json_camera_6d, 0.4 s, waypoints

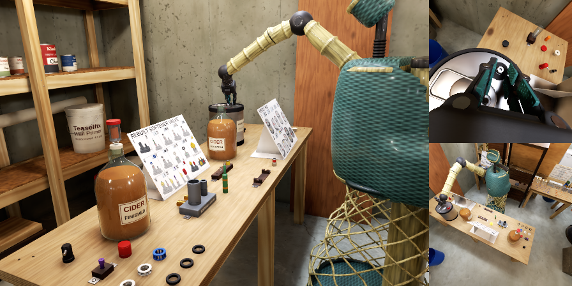R 109 -271 2027, 20 58 79, 96 4 -27, 24. Base. Camera 564, -4 -96 -27
{"arm": {"position": [0.109, -0.271, 2.027], "rotation": [0.191, -0.815, 0.547, 0.961, 0.042, -0.273], "gripper": 0.024}, "base": [0.000, 0.000, 0.000]}

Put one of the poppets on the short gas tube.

{"arm": {"position": [0.101, -0.303, 1.982], "rotation": [0.118, -0.791, 0.600, 0.974, -0.025, -0.224], "gripper": 0.030}, "base": [0.000, 0.000, 0.000]}
